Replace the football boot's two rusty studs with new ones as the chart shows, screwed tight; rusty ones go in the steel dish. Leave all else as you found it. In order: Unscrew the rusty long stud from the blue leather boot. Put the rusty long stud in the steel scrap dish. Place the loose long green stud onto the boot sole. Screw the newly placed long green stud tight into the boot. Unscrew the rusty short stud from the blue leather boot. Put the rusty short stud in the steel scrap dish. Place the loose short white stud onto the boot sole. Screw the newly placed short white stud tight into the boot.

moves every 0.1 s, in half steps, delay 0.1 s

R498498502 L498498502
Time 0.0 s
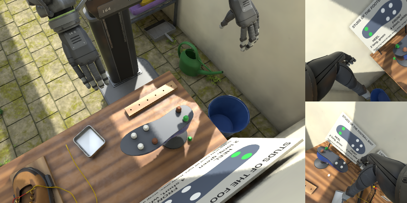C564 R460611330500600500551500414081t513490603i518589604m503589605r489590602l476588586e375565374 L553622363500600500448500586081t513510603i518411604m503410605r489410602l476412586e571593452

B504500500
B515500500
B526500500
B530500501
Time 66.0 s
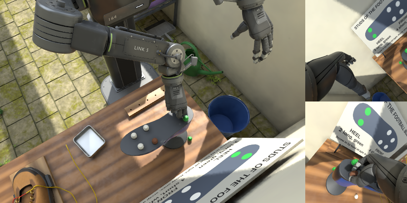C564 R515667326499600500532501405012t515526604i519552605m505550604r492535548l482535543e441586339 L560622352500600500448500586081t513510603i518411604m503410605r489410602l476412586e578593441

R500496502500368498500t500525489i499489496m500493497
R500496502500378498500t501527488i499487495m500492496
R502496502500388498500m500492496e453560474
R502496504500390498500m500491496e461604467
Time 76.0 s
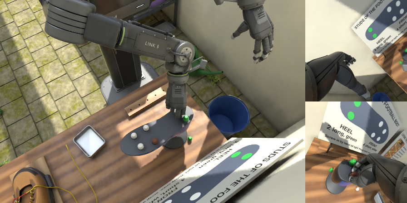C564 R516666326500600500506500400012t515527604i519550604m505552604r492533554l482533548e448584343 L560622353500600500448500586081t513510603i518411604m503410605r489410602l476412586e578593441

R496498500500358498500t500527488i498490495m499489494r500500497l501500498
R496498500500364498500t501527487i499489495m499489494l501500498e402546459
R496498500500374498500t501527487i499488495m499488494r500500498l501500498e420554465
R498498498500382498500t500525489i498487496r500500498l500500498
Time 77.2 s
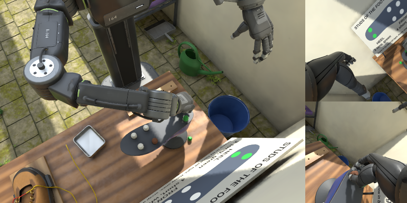C564 R515666326499600499581501559010t518529604i520552605m504551604r492533549l482533545e428617328 L560622352500600500448500586081t513510603i518411604m503410605r489410602l476412586e578593441

R498498500500596500500t498499500i499502500m500503500
R496498500498624500500t498499500m500502500
R498496504500628498500m500500499
R499496506500624496500m500499500
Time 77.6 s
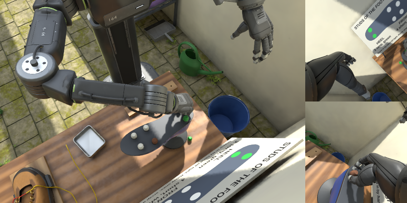C564 R515666325498600499595502532016t517526604i519555605m503553604r492533551l482533546e422612328 L560622352500600500448500586081t513510603i518411604m503410605r489410602l476412586e578593441

R499498506502620496500e507442511
R498498504500626496500
R500496502498634496500
R502496500496640496500e582478517
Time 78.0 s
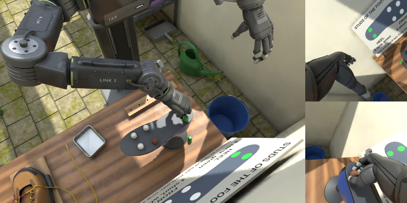C564 R515666326498600501595502469016t517526604i519555605m503553604r492533551l482533546e422600330 L560622352500600500448500586081t513510603i518411604m503410605r489410602l476412586e578593441

R502496498496642498500e607460532
R500498498498642498500m500500499e630436556
R498498500498642500500t496498500i501498500m502499500r500500505l500500504e637430576
R498496502496640500500t496499500i501497500m502498501e639444588
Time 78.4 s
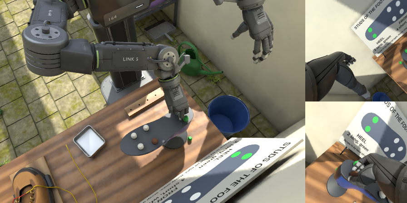C564 R515666326500600501533501406017t517525604i519555605m503553604r492533551l482533546e437594334 L560622352500600500448500586081t513510603i518411604m503410605r489410602l476412586e578593441

R500494502496630502500i501497500e622468583
R500494502498590502500t499505499i500500499m500501500r500501501
Rt501515496i499497499m500497498r500501498l500500499
R496498502500516500500t502524491i498492497m500492495r500500497l501500498
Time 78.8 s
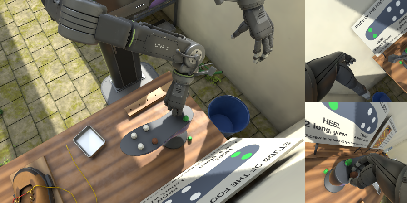C564 R515666326500600500466500406016t513523604i520552605m505551605r492533556l482533550e457586347 L560622353500600500448500586081t513510603i518411604m503410605r489410602l476412586e578593441

Rt503527489i498489496m500488494
Rr500500498l501500498
R496498500t503526489i499489496m499487494r500500498l500500498
R496498500500486500500r500500498e496494502
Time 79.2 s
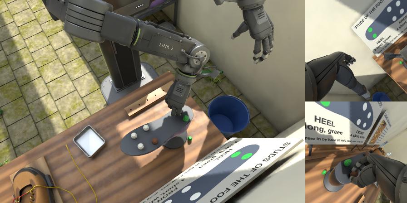C564 R516666326500600500454500411011t513527604i519550604m506551604r492534553l483533548e459586348 L560622352500600500448500586081t513510603i518411604m503410605r489410602l476412586e578593441

R496498500500462500500r500500498l500500498
R496500500500430500500t502526488r500500498
R496500500502396500500e424492459
R496500500502374500500t501526489i498492497m499489495r500500498l500501498e396516435
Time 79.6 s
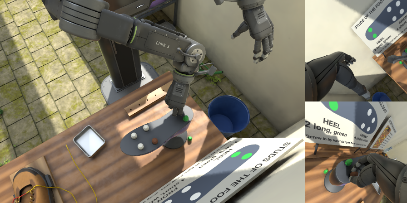C564 R516666326500600499471499404011t514527604i520549604m506551604r492534550l482533545e456584347 L560622352500600500448500586081t513510603i518411604m503410605r489410602l476412586e578593441

R496498500502362500500
R496500500500358500500t500524489r499501498
R496500500500358498500t500524490m499490495l500501499e387540450
R496500500500364498500t499523491i499492497m500491496
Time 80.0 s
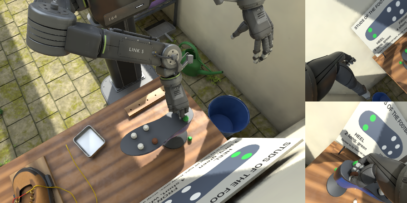C564 R516666326500600501546501411011t515527604i519550604m505551604r492534548l482534544e438586338 L560622352500600500448500586081t513510603i518411604m503410605r489410602l476412586e578593441

R494500499500374498500t499522491r500501499
R496500498500384498500e447552475
R500498498500388496500e455596466
R500498498502388496500e469628465
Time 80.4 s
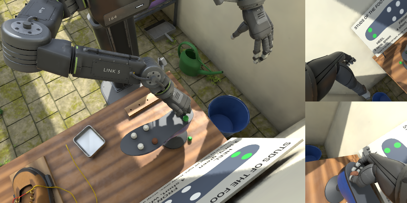C564 R515666326498600500594502467011t515528604i520551604m505552604r492535547l482535543e424592332 L560622352500600500448500586081t513510603i518411604m503410605r489410602l476412586e578593441

R498500496502382496500m499489495r500501500
R498500498502372496500
R500500498504376496500t499511497i499495499m500494498
R500498500504394496500t500499500i500499500m501500500r500499500
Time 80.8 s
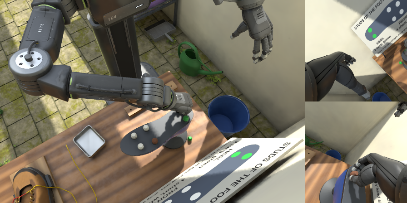C564 R515666326498600499594502534011t514528604i520551604m505552604r492536547l482535543e422611328 L560622352500600500448500586081t513510603i518411604m503410605r489410602l476412586e578593441

R500498500504450496500t500499500i500500499m501501500r500499500e539522505
R498500502502528498500t499498500i500501500m500502500
R496500502500590500500t499499500i500501500m500503500e443460495
R496498502498622500500t500499500i500501500
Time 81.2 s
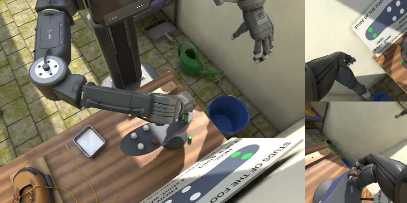C564 R516666326499600500577500564015t515525604i521553604m506553605r492535547l482535543e428617328 L560622352500600500448500586081t513510603i518411604m503410605r489410602l476412586e578593441

R496496502500630498500i499500499e463406509
R498496504500626496500
R498496504500620496500e507430515
R498496504500624496500
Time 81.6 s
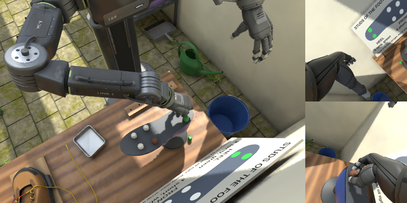C564 R515666325498600500600502505018t515525604i520555604m506555605r492535547l482535543e421603329 L560622352500600500448500586081t513510603i518411604m503410605r489410602l476412586e578593441

R500496502500632496500
R502496500498640496500e580480517
R502496500496642498500e603472529
R500498496496642498500e621454547
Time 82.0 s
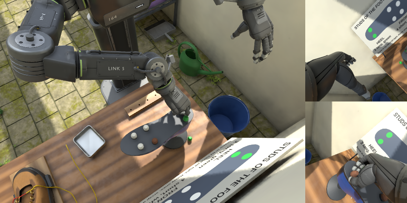C564 R515666327499600502570502429017t515525604i520554604m507554605r492535547l482535543e428597331 L560622352500600500448500586081t513510603i518411604m503410605r489410602l476412586e578593441

R498500498498642500500t498502500i500501501m499500500r500499508l500498507e633442568
R498498502498640502500t498501500i500499501m499501500e641440590
R498494504496630502500t498500500e627456591
R500492504496572502500i500497501
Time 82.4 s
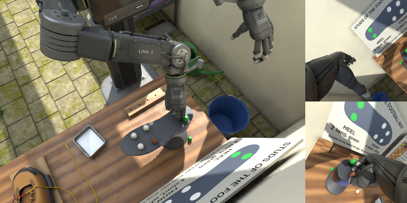C564 R515667326501600501494501400019t513523605i520555605m505555605r492534553l482533548e448588341 L560622352500600500448500586081t513510603i518411604m503410605r489410602l476412586e578593441

R500494502498502500500t501505499i500501500m500499500e518478524
R496498500500434500500t502514496i499496498m500494498r500500499l501500499e463478489
R494500501502392500500t503524491i499491496m500489496r500500497l501500498e415504450
R494498503500370500500t503529488i498488496m500487495e389522432
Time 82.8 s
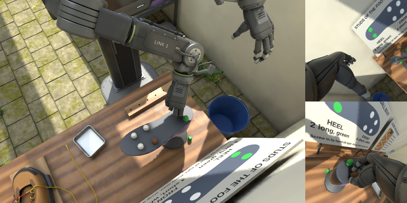C564 R516666326500600500471500404017t512525604i520553605m505555605r492534555l482533550e455583347 L561622352500600500448500586081t513510603i518411604m503410605r489410602l476412586e578593441

R496498500500362500500t501527488m500490496l501500498
R496498500500360498500r500500498l501500498
R496498500500360498500i499490496m499490495r500500498
R496498498500368498500t498525488r500500498l500500498e408552460
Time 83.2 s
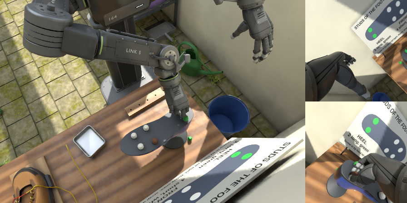C564 R516666326499600501553501415010t517528604i519550604m505551604r492534552l483533547e436586337 L560622352500600500448500586081t513510603i518411604m503410605r489410602l476412586e578593441

R496500498500376498500r500500498l500500498
R498498496500384498500e445582467
R500498496500386496500t497523489i498489496m500489495r500500498l500500498e459616466
R500498496502386496500
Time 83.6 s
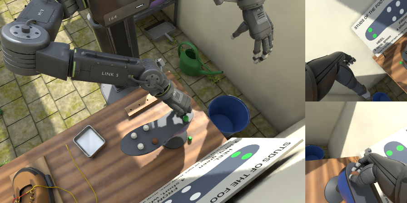C564 R515666326498600500597502474009t517530603i520550604m504552604r492534550l483533545e423595331 L560622352500600500448500586081t513510603i518411604m503410605r489410602l476412586e578593441

R498498496504378496500
R500498496504372498500t497518493i499492497m500492497r500501499l500501500
R500498498504384496500t499506498i500497499m500497499r500501500l500501500
R500498500504414496500t500499500i500500499m500501500r500500501l500500501
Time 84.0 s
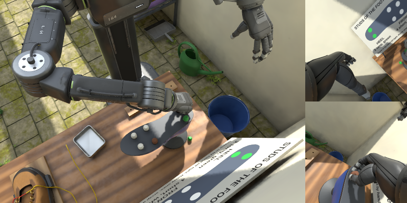C564 R515666326498600499590502542009t517530603i519551604m504552604r492534548l482533544e423613328 L560622352500600500448500586081t513510603i518411604m503410605r489410602l476412586e578593441

R500498500502490498500t499499500i500501500e508508501
R500498500500562500500t498498500i499501500m500502500l500499500
R498498500500612500500m500502500e438442498
R496498502500628498500
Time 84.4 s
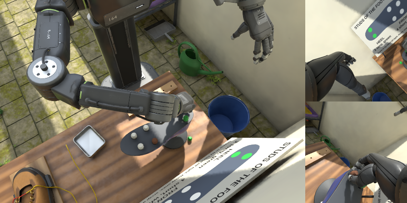C564 R515666325499600499581501558014t518527604i520554605m504553604r492534549l482533544e426617328 L560622352500600500448500586081t513510603i518411604m503410605r489410602l476412586e578593441

R496496504500628496500m500499500
R499496506502622496500i500499499e497420514
R499496506502622496500e517452510
R500496502500628496500
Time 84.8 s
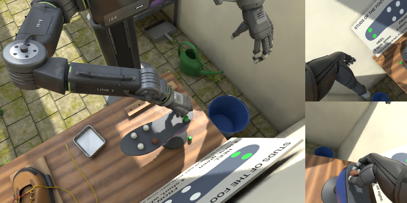C564 R515666325498600499600502496016t516526604i519555605m504554604r492534549l482533544e420602329 L560622352500600500448500586081t513510603i518411604m503410605r489410602l476412586e578593441

R502496500498636496500i500499500
R502496500496640496500i500498500e592474522
R500498498498642498500i500499500e618448543
R500498498498642500500e635432566
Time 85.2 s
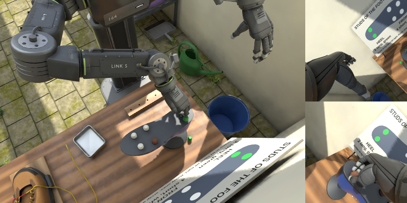C564 R515666326500600501562501422015t516526604i519554604m505553604r492534549l482533544e429598331 L560622353500600500448500586081t513510603i518411604m503410605r489410602l476412586e578593441

R498498500498642502500t497502500i500501501m501500501r499500506l500500506e642432585
R498496502496642502500t498514496i500496499m501495499r499500504l500500505e639448596
R498494502496616502500t500525490i499491497m500491496r500501501l500501502
R500494502498572500500t502528488i499489496m500489495r500500498l501501498e564496544
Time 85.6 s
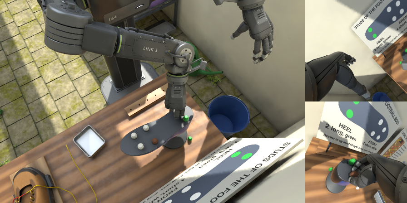C564 R515666326500600501495501400017t515524604i519554605m505553605r492533552l482532547e451587343 L560622352500600500448500586081t513510603i518411604m503410605r489410602l476412586e578593441

Rt504527488i498489496m500489495r500500498
R496496498500510500500r500500498l501501498
Rt506527488r500500498l500500498
R498496500i499491497r500500498
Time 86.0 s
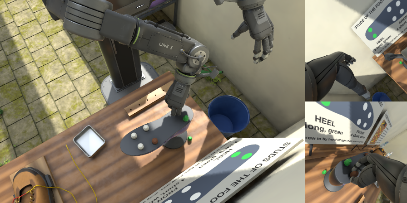C564 R515666326501600500455500411011t511527604i519550604m506550604r492534551l482534546e459586349 L560622352500600500448500586081t513510603i518411604m503410605r489410602l476412586e578593441

R498496500502496500500t507528487r500501498l500500498
R498496500502478500500t507527488
R498496500502452500500t506525489i498492497m498490495r500501498l500501499
R498496498500416500500t505523490r500501499l500501499
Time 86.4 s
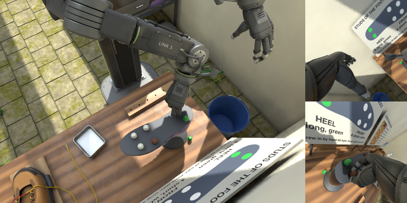C564 R515666326500600499456499410011t512527604i520551604m506551604r492534549l482534544e458585348 L560622352500600500448500586081t513510603i518411604m503410605r489410602l476412586e578593441

R498498500502386500500t504522491i499493498m499492497e411504446
R498496500502368500500m500494497r500501499e387520432
R498496500502362500500i499492497
R500496500500360498500t502521492
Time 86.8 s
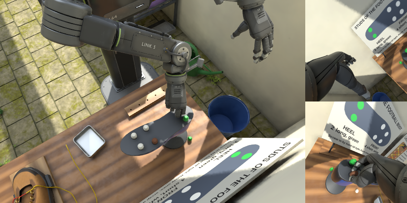C564 R515666326500600500514500401011t515527604i520551605m504549604r492536547l482535543e446584341 L560622353500600500448500586081t513510603i518411604m503410605r489410602l476412586e578593441

R500496500500360498500t501520492i499492497m501495497e391542454
R498498502500368498500
R498496500502378498500t500522491i499491497m500494497
R500496502500386498500t501524489i498488496m500491496e451566472
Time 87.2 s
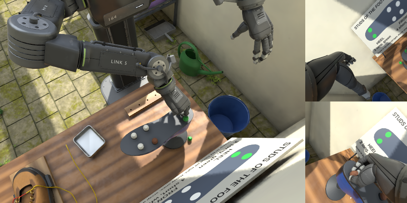C564 R515666326499600500576501435011t515528604i520552605m505550604r492536547l482535543e428590333 L560622352500600500448500586081t513510603i518411604m503410605r489410602l476412586e578593441

R502496502500388496500t501524489i497487495m499489495e463606467
R502496500502388496500t502526488i498485495m500488495
R500496500504380496500i498486495
R500496502504372498500t501522491i498489496m500491496
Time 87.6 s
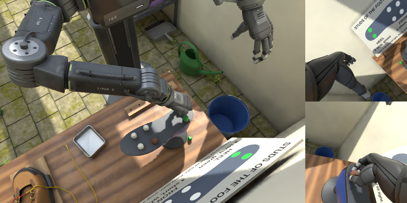C564 R515666326498600499600502506010t515528604i520552605m504550604r492536547l482535543e421604329 L560622352500600500448500586081t513510603i518411604m503410605r489410602l476412586e578593441

R498496504504382496500t500508497i498496498m499496498
R498496504504410496500t499499500i499500500m499500500
R498498504502482498500t499499500i500501500m500501500
R498498504500558500500t499498500i500501500m500502500e464476497
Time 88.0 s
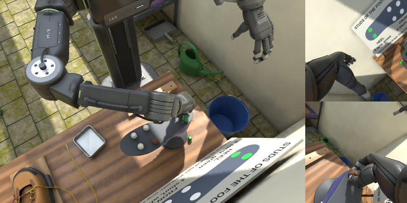C564 R515666325500600500574500567012t516527604i519553605m504550604r492536547l482535543e428617328 L560622352500600500448500586081t513510603i518411604m503410605r489410602l476412586e578593441

R496498502500610502500i500502500m500503500
R496496502500628500500
R498496502502628496500
R498498504502622496500
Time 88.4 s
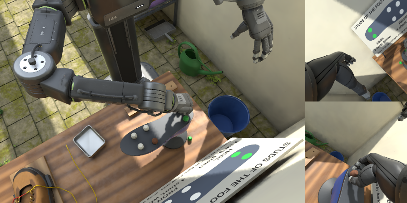C564 R515666325498600499596502526017t515525604i519556605m504553604r492536547l482535543e421610328 L560622352500600500448500586081t513510603i518411604m503410605r489410602l476412586e578593441

R499498506500622496500t500499500e519438514
R500496504500628498500t499498500r500500501l500500501
R502494502498636496500i500499500m500501500r500498503l501498502
R502494500496640496500m501501500e588476520
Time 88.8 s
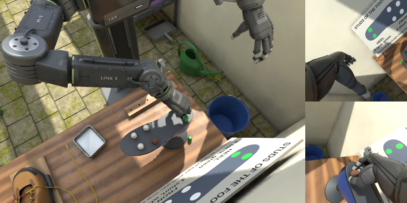C564 R515666326498600502589503455018t515525604i519556605m504554604r492536547l482535543e423599330 L560622352500600500448500586081t513510603i518411604m503410605r489410602l476412586e578593441

R500498498496642498500l500499502e610462536
R500500498496642500500r500500501l500500501e628446557
R498498500496640502500t499504501i501496501m500501501r500500506l500500505e638438578
R498494502496640502500e639442596
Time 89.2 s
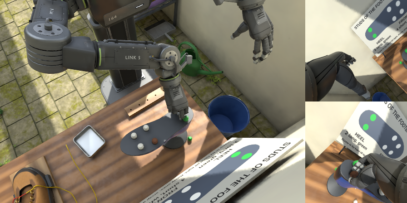C564 R515666326500600502527502404019t514523604i519555605m505555604r492534550l482533545e439593335 L560622352500600500448500586081t513510603i518411604m503410605r489410602l476412586e578593441

R498492504496618500500t499502500i500500499e614464584
R500494502496576500500t501510496i499498498m500495498r499500500l500500501
Rt502518493i498494497m500491496r500500497l500500498
Rt503524489i498489496m499488495l501500498
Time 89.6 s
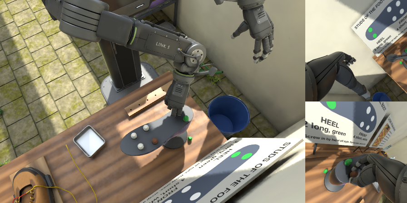C564 R515666326500600500459500409016t512526604i520553605m505555605r492534555l482533550e458585348 L560622353500600500448500586081t513510603i518411604m503410605r489410602l476412586e578593441

Rt503524489i499489496
R496496500t504526489i499488496m499489496r500500498l501501498
R496496500500498500500m500490496r500500498l500500498
R496498498500480500500r500500498
